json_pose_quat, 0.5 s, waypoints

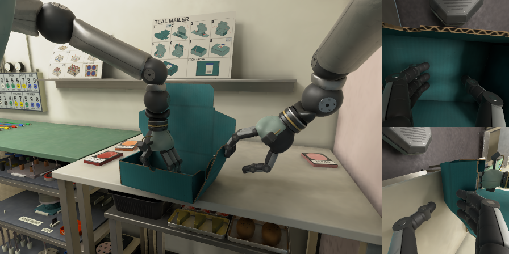R 491 -362 109, 7 71 -70, 8 70 71, 41, tips 0 -29 144, 23 30 146, 0 30 146, -23 31 146. L 506 -115 20, 0 0 -100, 10 100 0, 62, tips 0 41 145, 23 -39 146, 0 -39 147, -23 -40 146. Base. Camera -68 -441 315, 91 35 -21, 36 -93 0
{"right": {"position": [0.491, -0.362, 0.109], "rotation": [0.018, 0.049, 0.922, 0.385], "gripper": 0.041, "thumb": [0.000, -0.029, 0.144], "index": [0.023, 0.030, 0.146], "middle": [0.000, 0.030, 0.146], "ring": [-0.023, 0.031, 0.146]}, "left": {"position": [0.506, -0.115, 0.020], "rotation": [0.001, -0.049, -0.999, 0.002], "gripper": 0.062, "thumb": [0.000, 0.041, 0.145], "index": [0.023, -0.039, 0.146], "middle": [0.000, -0.039, 0.147], "ring": [-0.023, -0.040, 0.146]}, "base": [0.000, 0.000, 0.000]}

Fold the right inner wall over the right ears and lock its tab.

{"right": {"position": [0.506, -0.302, 0.114], "rotation": [0.017, 0.045, 0.922, 0.385], "gripper": 0.050, "thumb": [0.000, -0.035, 0.145], "index": [0.023, 0.035, 0.147], "middle": [0.000, 0.033, 0.146], "ring": [-0.023, 0.033, 0.146]}, "left": {"position": [0.506, -0.115, 0.015], "rotation": [0.001, -0.049, -0.999, -0.002], "gripper": 0.063, "thumb": [0.000, 0.040, 0.144], "index": [0.023, -0.041, 0.147], "middle": [0.000, -0.040, 0.147], "ring": [-0.023, -0.041, 0.147]}}
